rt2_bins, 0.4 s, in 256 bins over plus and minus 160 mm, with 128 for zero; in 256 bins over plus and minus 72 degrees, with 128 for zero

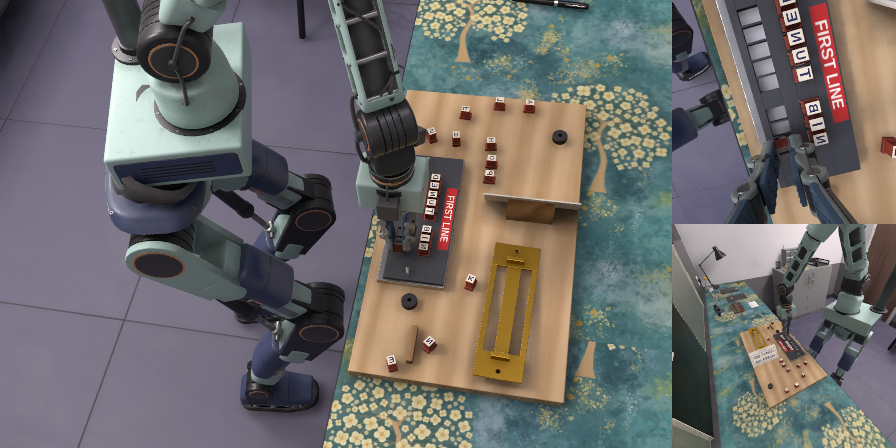R 324 -214 71, 0 0 -100, 97 -25 0, 13. Camera 319 -952 1270, -6 54 -84, 99 -5 -11

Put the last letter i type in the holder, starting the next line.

0 128 128 119 128 128 128 238
